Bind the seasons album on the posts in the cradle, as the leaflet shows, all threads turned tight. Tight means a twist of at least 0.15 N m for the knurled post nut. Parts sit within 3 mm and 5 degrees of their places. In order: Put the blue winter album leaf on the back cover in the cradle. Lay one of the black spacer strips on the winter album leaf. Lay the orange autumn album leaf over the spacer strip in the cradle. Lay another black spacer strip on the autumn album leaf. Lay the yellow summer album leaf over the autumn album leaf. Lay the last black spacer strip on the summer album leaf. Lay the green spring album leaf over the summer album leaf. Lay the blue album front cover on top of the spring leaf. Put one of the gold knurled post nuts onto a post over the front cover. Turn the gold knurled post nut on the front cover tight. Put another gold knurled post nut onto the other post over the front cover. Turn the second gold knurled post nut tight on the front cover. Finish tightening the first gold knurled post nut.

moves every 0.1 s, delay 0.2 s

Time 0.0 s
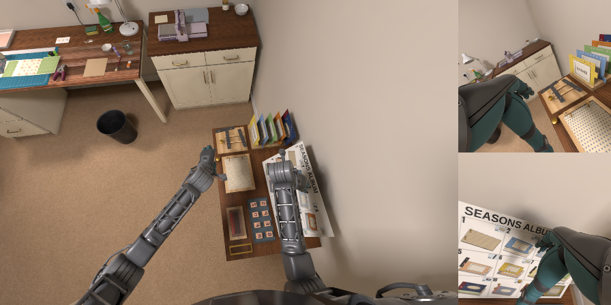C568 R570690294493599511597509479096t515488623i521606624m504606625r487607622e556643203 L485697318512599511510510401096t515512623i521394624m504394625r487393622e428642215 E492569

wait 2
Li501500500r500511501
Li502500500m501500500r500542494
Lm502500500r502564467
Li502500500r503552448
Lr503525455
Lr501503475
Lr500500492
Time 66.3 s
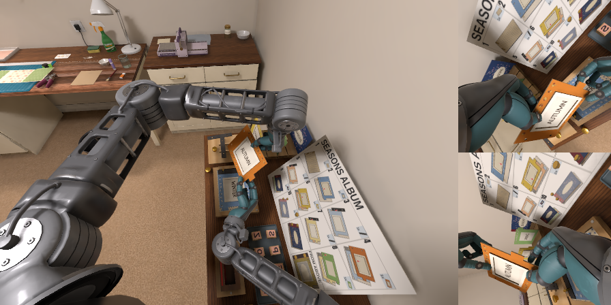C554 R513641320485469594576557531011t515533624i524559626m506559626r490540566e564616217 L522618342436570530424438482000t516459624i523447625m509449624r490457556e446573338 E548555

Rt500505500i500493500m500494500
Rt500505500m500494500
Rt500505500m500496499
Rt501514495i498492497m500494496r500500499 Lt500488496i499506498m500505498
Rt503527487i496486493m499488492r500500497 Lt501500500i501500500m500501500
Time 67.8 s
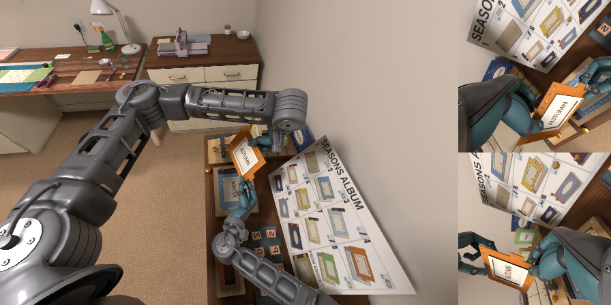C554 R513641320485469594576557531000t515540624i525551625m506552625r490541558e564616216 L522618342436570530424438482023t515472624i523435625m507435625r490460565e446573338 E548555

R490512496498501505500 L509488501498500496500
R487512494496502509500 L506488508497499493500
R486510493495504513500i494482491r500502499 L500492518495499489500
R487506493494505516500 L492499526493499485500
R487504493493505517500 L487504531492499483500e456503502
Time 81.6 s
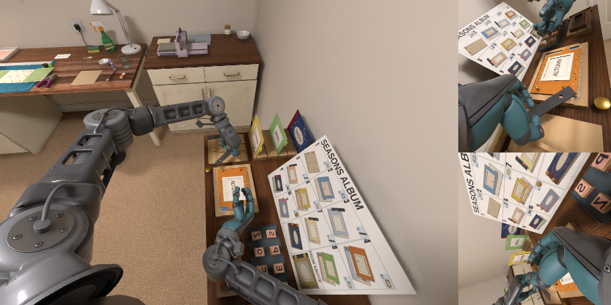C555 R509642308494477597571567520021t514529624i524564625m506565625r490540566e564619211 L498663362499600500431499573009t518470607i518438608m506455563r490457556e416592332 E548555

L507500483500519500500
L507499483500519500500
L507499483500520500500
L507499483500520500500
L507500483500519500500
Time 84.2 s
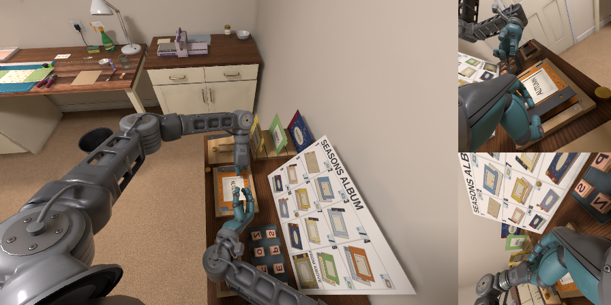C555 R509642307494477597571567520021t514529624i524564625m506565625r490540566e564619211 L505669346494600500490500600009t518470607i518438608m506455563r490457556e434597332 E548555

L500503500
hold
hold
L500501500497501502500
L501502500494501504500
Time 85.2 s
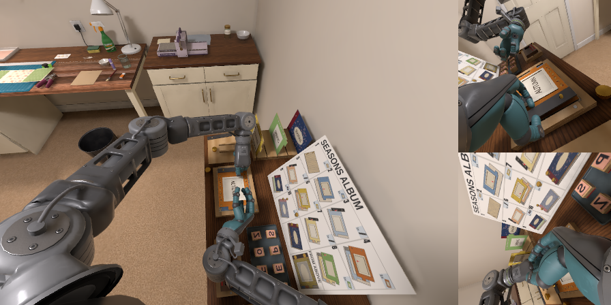C555 R509642307494477597571567520021t514529624i524564625m506565625r490540566e564619211 L505672346490599494491505599009t518470607i518438608m506455563r490457556e440600331 E548555

Lt500501500i500499500
Lt500504501i500497500
Lt500506501i500494500
Lt499504500i499494500m500501505r500502504
Lm500501506r500503506
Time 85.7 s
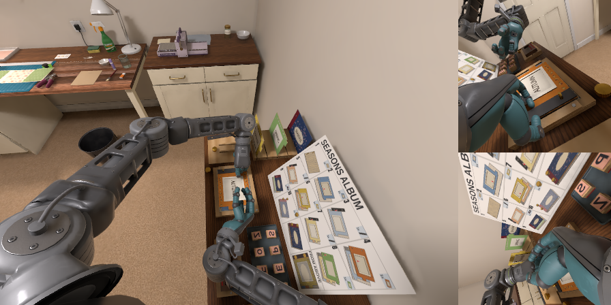C555 R509642307494477597571567520021t514529624i524564625m506565625r490540566e564619211 L505673346490599494491505599012t518472607i518436608m506455563r490457556e440600331 E548555

Li499499499m500500506r500503507
Lm500500506r500501506
L500497500m500500506r500500504
L500492500r500499503
L500485500
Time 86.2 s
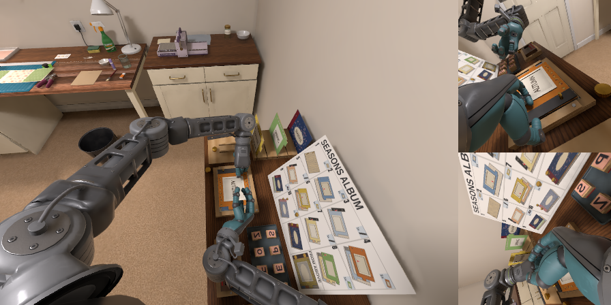C555 R509642307494477597571567520021t514529624i524564625m506565625r490540566e564619211 L505673346490599494491505599017t517475607i517431607m506456571r490460564e440600331 E548555

L500480500
L500479500
L500482501
L500489500
hold
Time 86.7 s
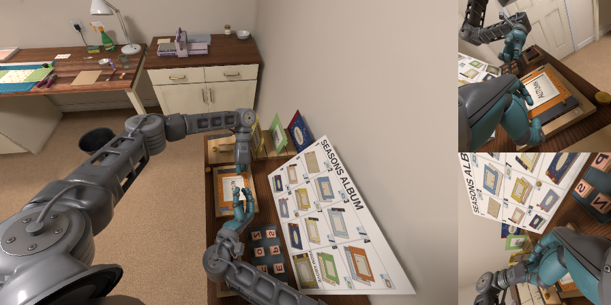C555 R509642308494477597571567520021t514529624i524564625m506565625r490540566e564619211 L505665346490599494491505599017t517475607i517431607m506456574r490460566e437597333 E548555

hold
L500500500
hold
Lt500500501i500499503m500500501
Lt501505508i500492511m499499512
Lt501518516i502478517m498486534
Lt500530516i502469514m499464547
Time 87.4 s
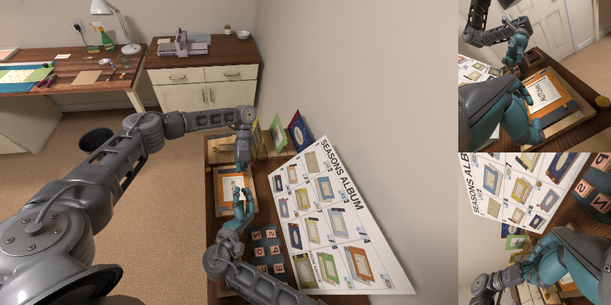C555 R509642307494477597571567520021t514529624i524564625m506565625r490540566e564619211 L505663346490599494491505599017t517475607i517430609m506456575r490460566e437596333 E548555

Lt500529508i505473505m501443538
Lt498520500i506486499m502455518
Lt498510498i505496499m501473502
Lm500488499
Li501496499
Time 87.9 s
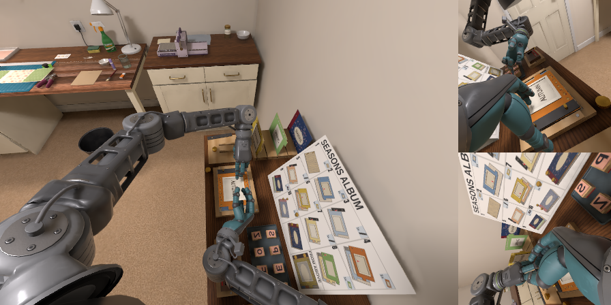C554 R511641310494477597571567520021t514529624i524564625m506565625r490540566e566618214 L507662348490599494490505599094t517509623i522398626m506403626r490460566e439596335 E548555

Lm500496500
hold
L501497502500498500500t500488502i500512501m500512500
L502493505500495500500
L503486509501490500500t500485501i500512500m500512500e495491503
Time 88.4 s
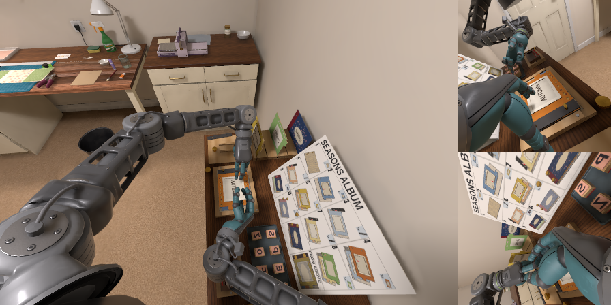C555 R509642307494477597571567520021t514529624i524564625m506565625r490540566e564619211 L505663346490599494490505599096t515511623i524398625m506396625r490460566e437596333 E548555

L504481512502485501500t500489500i500509499m500512500
L504477515503482501500t500491500i500510500m500512500
L505476515503482501500t500489500i500512500m500512500
L505475516503481501500t500489500i500512500m500512500
L506474516502481501500t500491500i500512500m500512500
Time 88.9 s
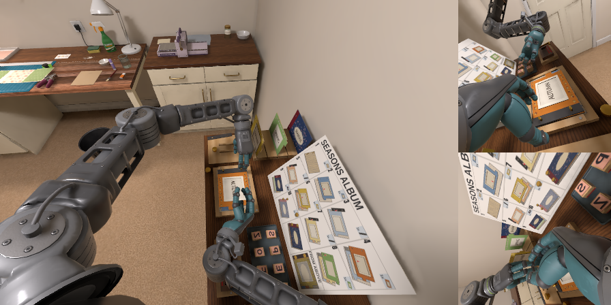C555 R509642307494477597571567520021t514529624i524564625m506565625r490540566e564619211 L507653352490599495465501594059t515491625i524417626m506417625r490459566e433592334 E548555

L506475516502481501500t500491500i500512500m500512500
L506475515503481501500t500491500i500507500m500507500
L505475515503481501500t500490500i500506500m500505500
L505475516503481501500t500498499
L506476516503481501500t500495498i499506499m500505499r500500498
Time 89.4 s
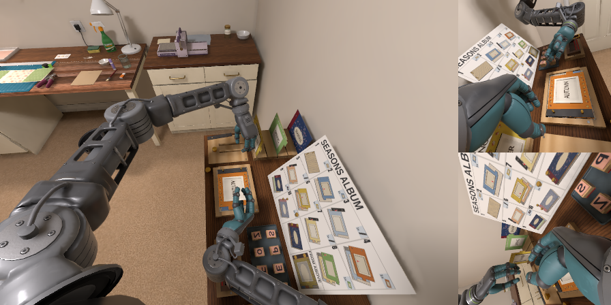C555 R509642307494477597571567520021t514529624i524564625m506565625r490540566e564619211 L510640360489599496436496577030t515477625i524432626m506432625r490459566e429587335 E548555

L507479516503481501500t500498500i500501500m500501500r500501500e494489501
L508484516503481500500t500493499i500502499m500502499r500500499e497490502
L510491516502481500500t500498500i500498500m500499500r500500501e499493501
L511497516502481501500i500501500m500501500
L512501516503481501500t500496499i500502499m500503499r500500499
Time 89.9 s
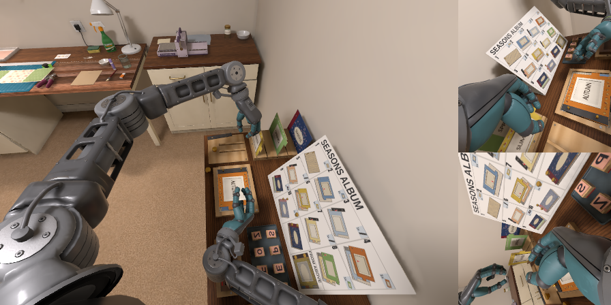C554 R511641310494477597571567520021t514529624i524564625m506565625r490540566e566618214 L516630371489599497414492551020t516470624i524436625m506435625r490460565e429582338 E548555

L513502516503482501500t500500501i500499500m501500500r500500501
L513502517503482501500t500496500i500501500m500501500r500500499
L514502517503481501500t499503501i500498501m500498501r500500501
L514503517503481501500
L514504516503481501500
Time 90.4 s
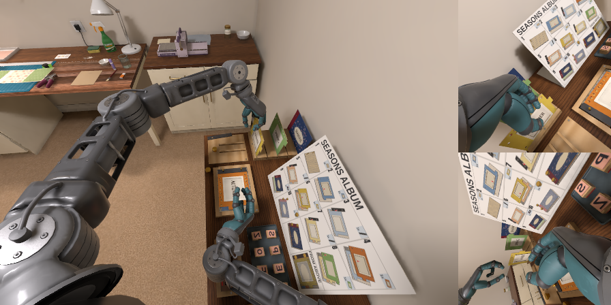C554 R511641310494477597571567520021t514529624i524564625m506565625r490540566e566618214 L522631379488599498403488520018t515469624i523436625m506436625r490460565e432581338 E548555

L514504515503482501500i500499500
L515505513503485501500
L517508510502490500500
L518509507501494500500
L516509504
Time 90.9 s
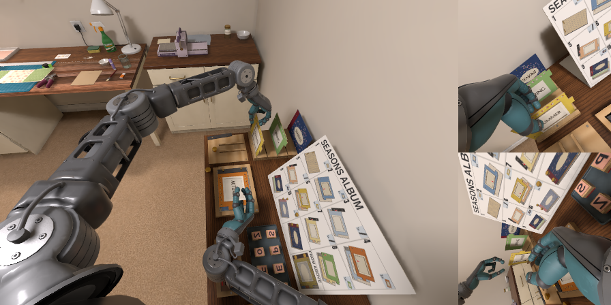C554 R511641310494477597571567520021t514529624i524564625m506565625r490540566e566618214 L530634386487599498401486492022t515472624i523435625m506435625r490460566e438581338 E548555

L511507501
L505504500
hold
hold
hold
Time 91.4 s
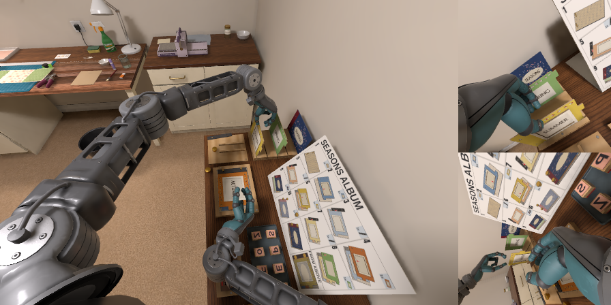C555 R509642308494477597571567520021t514529624i524564625m506565625r490540566e564619211 L533637385486599499401486490022t515472624i524435625m506435625r490460566e441584336 E548555

L499505500
L498510500e498500500
L497516499
L497518499
L497518499
L497515499
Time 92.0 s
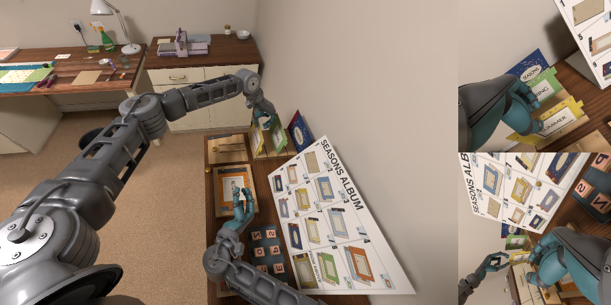C554 R511641310494477597571567520021t514529624i524564625m506565625r490540566e566618214 L534642387486599499401486490022t515472624i524435625m506435625r490460566e443584338 E548555

L499508500
hold
hold
Lt500495500i500504500m500505500
hold
Lt500495500i500505500m500505500
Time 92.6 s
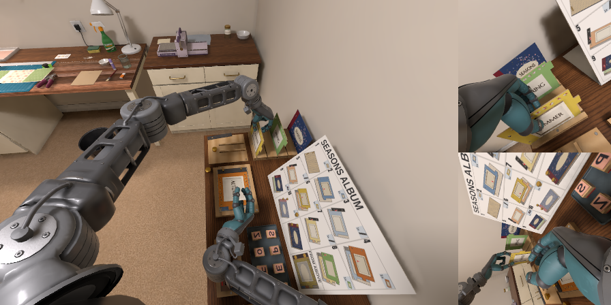C555 R509642307494477597571567520021t514529624i524564625m506565625r490540566e564619211 L531647385486599499401486490022t515472624i524435625m506435625r490460566e440586335 E548555

Lt500495500i500505500m500505500
Lt500496500i500505500m500505500
Lt500496500i500505500m500505500
Lt500496500i500505500m500505500
Lt500496500i500505500m500505500
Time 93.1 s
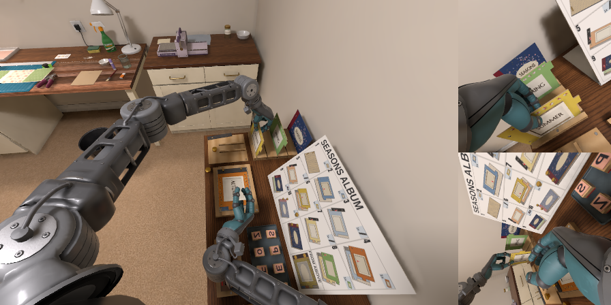C555 R509642307494477597571567520021t514529624i524564625m506565625r490540566e564619211 L531647385486599499401486490006t515464624i524442625m506443625r490460566e440586335 E548555

Lt500495500i500505500m500504500
Lt501494498i499503499m500503498
Lt502480491i498509495m499509494r500500498
Lt504468482i496514492m499515490r500500497
L500499500t505465481i496516492m499516490
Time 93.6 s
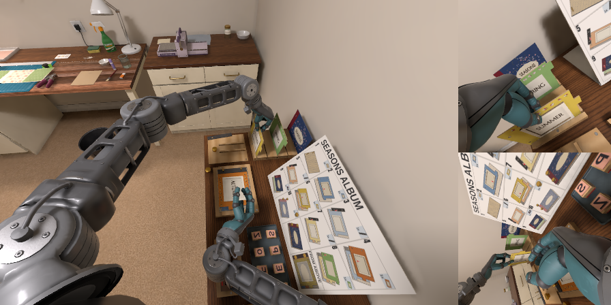C555 R509642308494477597571567520021t514529624i524564625m506565625r490540566e564619211 L531646385486599499401486490000t515461625i524447626m506447625r490460566e440586335 E548555

L500493500i496516492r500500497
L501485500t506467482m500516490r500500497
L501473500
L501463500r500500497
L501453501
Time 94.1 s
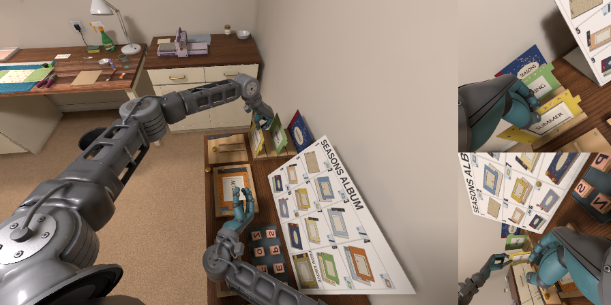C555 R509642307494477597571567520021t514529624i524564625m506565625r490540566e564619211 L531643385486599499401486490000t516459624i527449624m506448624r490460561e440585336 E548555

L501449500e499477502
L500449499500499502500t504466481i493514493r500499498e501478501
L497453498500499503500e502480501
L494464494499498507500e504483500
L490475490499497511500i492514493r500499499
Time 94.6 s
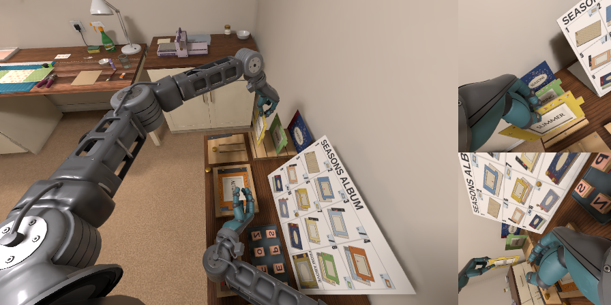C555 R509642308494477597571567520021t514529624i524564625m506565625r490540566e564619211 L531619384485599499402485489000t516459624i528450624m506448625r490459558e440575336 E548555

L488488482498497515500
L487497475498496516500
L489505464497496517500t505468482i498518492r500499499
L491509456497495516500
L494512451496495515500
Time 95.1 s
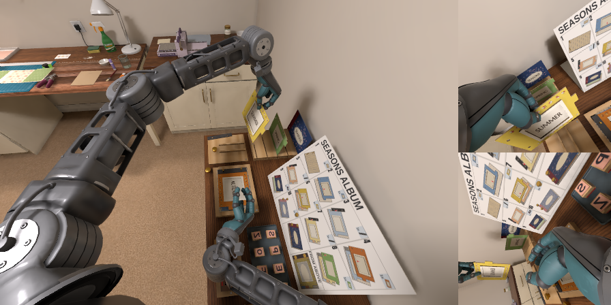C555 R509642307494477597571567520021t514529624i524564625m506565625r490540566e564619211 L525610376465594495408465484000t515458623i520447625m506449624r490458557e441570336 E548555

L494512449496495515500e502498499
L495512449496496515500
L496511452497496514500
L497510460497497511500
L497507470498497508500
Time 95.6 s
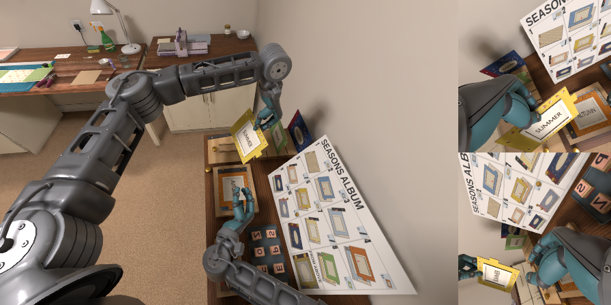C554 R511641310494477597571567520021t514529624i524564625m506565625r490540566e566618214 L523614353443581486422441480000t516458623i521447625m506449624r490457556e445568338 E548555

L498504484499498505500
hold
Lt503468482i498519490m499515491
hold
hold
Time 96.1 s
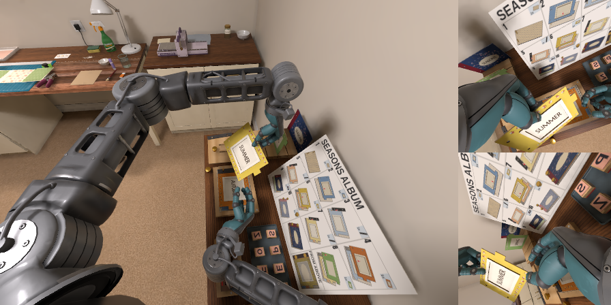C554 R511641310494477597571567520021t514529624i524564625m506565625r490540566e566618214 L522617342435574482429433479000t516458623i521447625m506449624r490457556e447569338 E548555

R500501503502499501500 Li496516492
R501501507505498503500
R501500512506497504500
R500499516507496504500
R499497519506497504500
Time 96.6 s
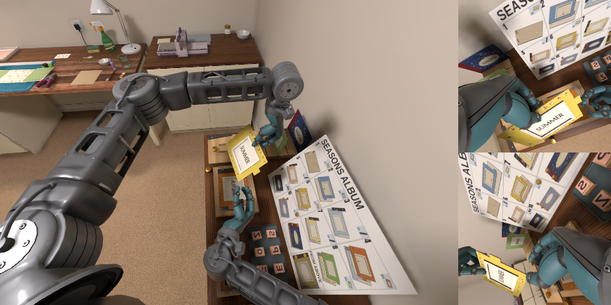C554 R511641312493473596569568524021t514529624i524564625m506565625r490540566e566618214 L522617342435574482429433479000t515459623i523448625m505448624r490457556e447569338 E548555

R498495519504498503500
R498495516
R499496512
hold
hold
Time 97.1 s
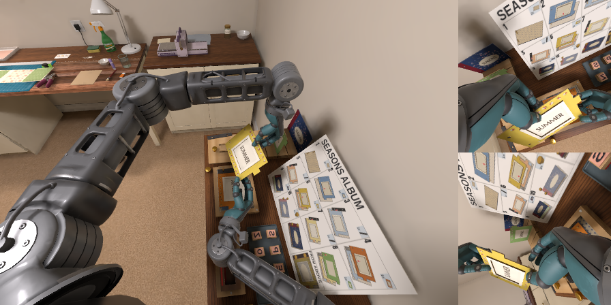C554 R510639320491466593565569532021t514529624i524564625m506565625r490540566e563617217 L522617342435574482429433479000t515459623i523448625m505448624r490457556e447569338 E548555

Lt502468482
Rt501505500i500496500m500495500
hold
Ri500496500
Rt500504500i500496500m500495500
Ri500496500m500495500
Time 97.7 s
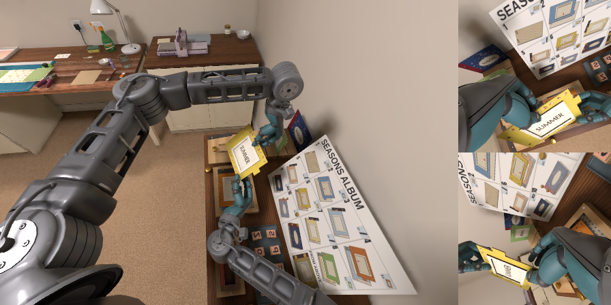C555 R508639319491466594565569531013t515533624i524561625m506561625r490540566e561618215 L520617340435574482429433479000t515459623i523448625m505448624r490457556e445570336 E548555

Rt500504500i500495500m500495500
Rt500504500i500495500m500495500
Rt500504500i500495500m500495500
Rt500504500i500495500m500496500
Rt501506498i499497499m499497498
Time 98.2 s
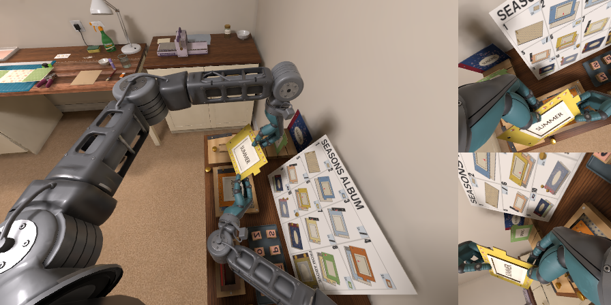C554 R510638321491466594565569531002t515537624i524555625m506554625r490540566e563617217 L522617342435574482429433479000t515459623i523448625m505448624r490457556e447569338 E548555

Rt502521491i497492496m499491494r500500497
Rt504533483i496487493m498486491
Rt505534481i496485492m499484490r500500497 Lt500483493i498509496m500508496
Ri497484492m497483490r500500497 Lt499500500i500501500m500501500
Rt505533482 Lt500502500i500498500m500498500
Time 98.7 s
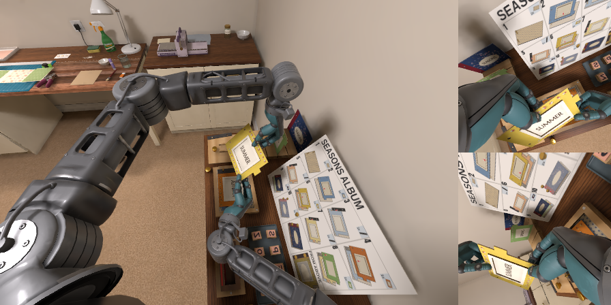C554 R510638321491466594565569531000t515541624i522552625m509552624r490540563e563617217 L522617342435574482429433479000t515459623i523447625m505448624r490457556e447569338 E548555

R500500500i499483491r500500497 Lt500504500i500496500m500496500
Ri498483492r500501497 Lt500510500i500488501m500488500r500501502
Lt500512500i501488500m500488501r500501505
Rr500501497 Lt500508501i500492500r500501505
Li500498499r500501505
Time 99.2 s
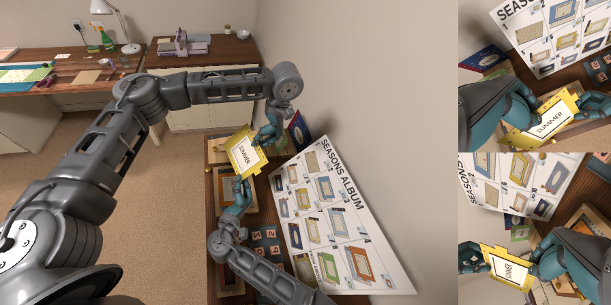C554 R510638321491466594565569531000t515541623i522552625m507552624r490541559e563617217 L522617342435574482429433479011t515466624i523439626m506441625r490458557e447569338 E548555

Lm501499500r500501505
Rt504533482i498482491r500501499 Lr500501505
R497502500 L502497502500500499500
R493507498499500502500 L505493504500500498500
R488512496498501505500 L506490510501501495500
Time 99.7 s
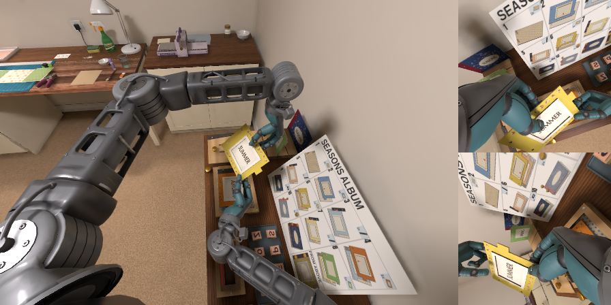C554 R510638321491466594565569531000t515541623i522552625m507551624r490542557e563617217 L522617342435574482429433479022t515472625i524435625m506434625r490459565e447569338 E548555

R486513493496503509500i497483492r500501499e485519491 L503491516502502492500
R486511491494504512500e484522488 L497495522502503488500
R486508490492504515500e485521486 L491500525502504484500
R489507491492504516500i499481490m498485491e485521486 L487505527503504482500
R489506491492504516500e485520486 L486505528504504482500
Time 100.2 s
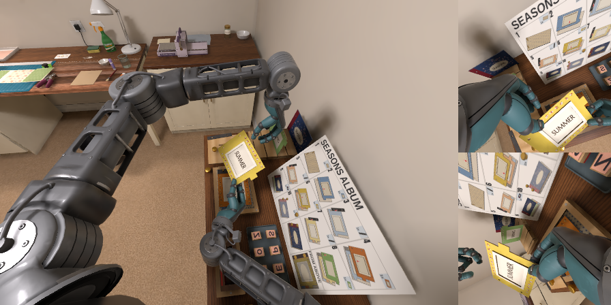C555 R502645316499472596556579524000t515541623i519553625m506551624r490543556e554627211 L521615348445583486420444480022t516472625i524435625m507434625r490459566e438570337 E548555

R490506491492504516500e484519487 L485506528504504482500
R490505491492504516500t502533482i496485493e484516489 L486505528503504482500
R490506491491505516500 L485506528503504482500
R489506491491505516500 L486506528503504482500
R490506491492504516500i500480490 L485509527503504483500
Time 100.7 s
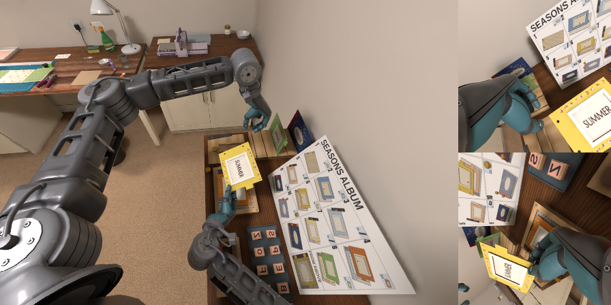C555 R498649311512488599532594507000t515541623i521552625m506551624r490543555e547635205 L515618362473596494405473484022t516472625i524435625m507434625r490459566e418574335 E548555

R491506491492504516500 L483513524502504485500
R492508492493504514500 L480521518502505489500
R493512494494503511500t502533482i498483491 L476530512501505493500
R496514496496502507500i497484492 L473538507500505497500
R498515498498501504500 L471543504500505499500
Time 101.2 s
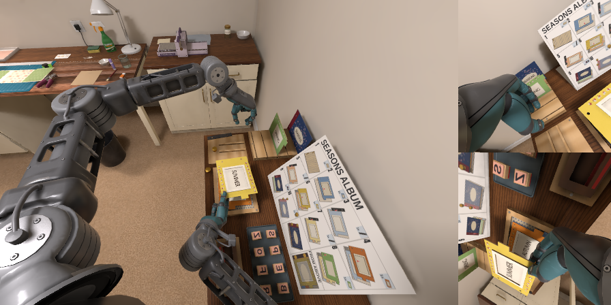C555 R493654307520506598506600492000t515541624i523552625m506551624r490543555e541639202 L508625374498600500400498492022t515472625i524435625m507434625r490459566e405577331 E548555

R499511499 L471544502500505500500
R500506500 L471544502500505500500
R500501500 L475538502500505500500
L480530501500504500500
L487519501
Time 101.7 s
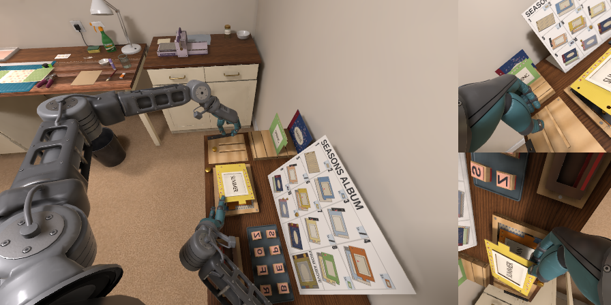C554 R494658308521510597501599489000t515541623i522552625m506551624r490543555e543639203 L495646378500600500400500500022t516472625i524435625m507434625r490459566e399579330 E548555

L494509500500501500500
Rt501533482
hold
hold
R499503501500501498500
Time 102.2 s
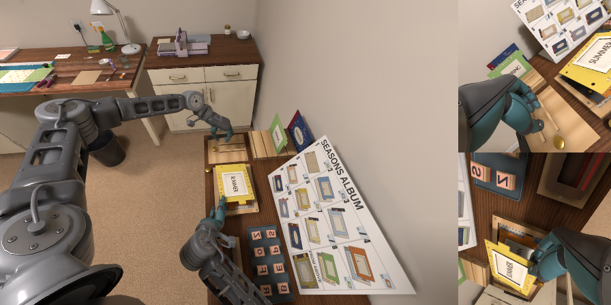C554 R494658308521510597501599489000t515541623i522552625m506551624r490543555e543639203 L491653378500600500400500503022t515472625i524435625m507434625r490459566e398580329 E548555

R498506502500502495500
R498508502500503494500
R497507502500503494500
R498508501500503494500
R498507501500502494500t500533482
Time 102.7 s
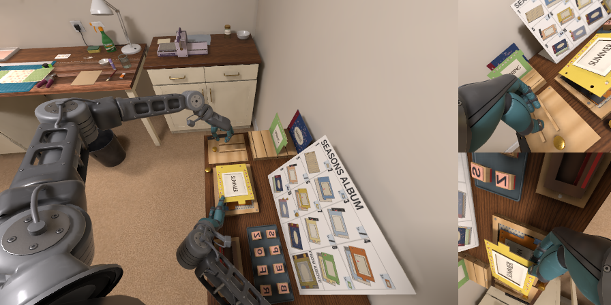C554 R494661309525509596508599489000t515541623i522552625m506551624r490543555e540639205 L491652378500600500400500503022t516472625i524435625m507434625r490459566e399580329 E548555

R499504501
R500502501499501498500
R500501501498500500500
R500501501498500500500
R500500501498500500500
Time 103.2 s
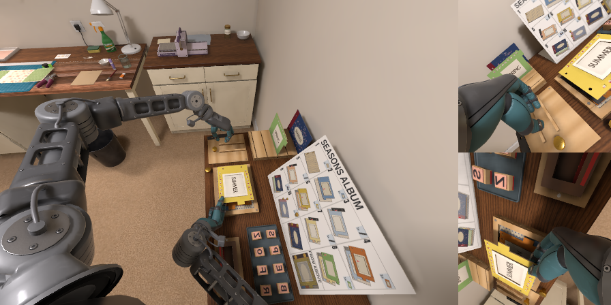C555 R491664307528508596513598488000t515541623i522552625m506551624r490543555e535640205 L489653376500600500400500504022t515472625i524435625m507434625r490459566e397581327 E548555

R501500500498500500500
R500500500498500500500
R499501500498500499500
R499501501498500499500
R500501501498500500500
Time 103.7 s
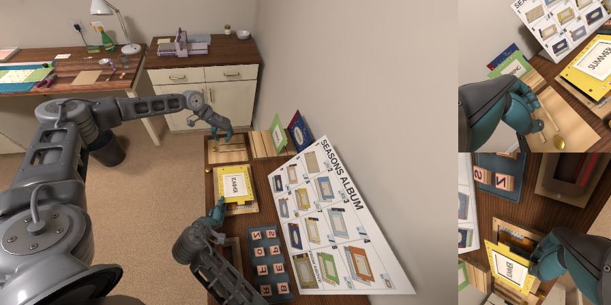C554 R493663309527512595513598484000t515541623i522552625m506551624r490543555e537638208 L491652378500600500400500503022t515472625i524435625m507434625r490459566e399580329 E548555

R501500501498500500500
R500499501497500500500t499532482
hold
hold
hold
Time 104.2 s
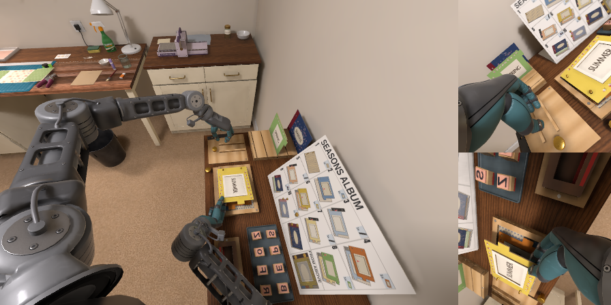C555 R491664308528516595514597480000t515541623i522552625m506551624r490543555e534639207 L489653376500600500400500504022t516472625i524435625m507434625r490459566e397581327 E548555

Li500500501
R500500500 Lt499504501i500494502m499504498
Lt499516502i498481503m499516486
Lt499530500i497468500m499523466
Lt500535497i494468497m500518459
Lt500526497i494478496m501507468
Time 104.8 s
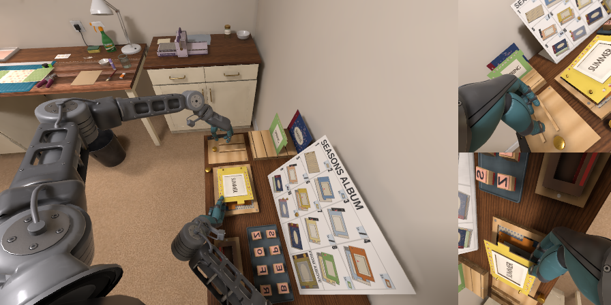C554 R493663310527516595514597480000t514541623i522552625m506551624r490543555e536638209 L491652378500600500400500503038t514486627i522416628m505450610r490459566e399580329 E548555

Lt501514497i495490497m501501484
hold
Lm500499496
Lt500501500m500499496
Lm500499497
